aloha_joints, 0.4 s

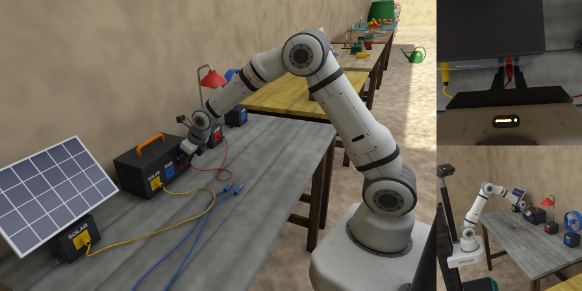R joints -15 29 100 -3 21 5, 687 167 54, 48 12 -87, 22 -97 -1, 20. Torso joints 371. Base. Camera -68 696 581, 65 -60 -46, -71 -70 -8
[-0.265, 0.506, 1.748, -0.044, 0.367, 0.079, 0.19, 0.371, 0.000, 0.000, 0.000]

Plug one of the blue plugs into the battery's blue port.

[-0.265, 0.497, 1.755, -0.044, 0.368, 0.079, 0.28, 0.371, 0.000, 0.000, 0.000]
